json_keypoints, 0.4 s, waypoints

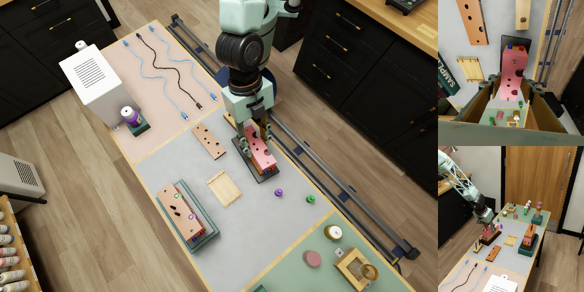R 754 125 99, 30 24 -92, -63 78 0, 54. Base. Camera 1054 95 815, -36 -12 -93, -19 98 -6
{"arm": {"points": [718.8, 95.9, 210.3, 777.9, 96.2, 99.4, 731.0, 153.8, 99.4]}, "base": [0.0, 0.0, 0.000]}

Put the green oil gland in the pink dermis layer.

{"arm": {"points": [719.0, 96.0, 213.3, 782.6, 90.7, 102.4, 726.5, 159.5, 102.5]}}
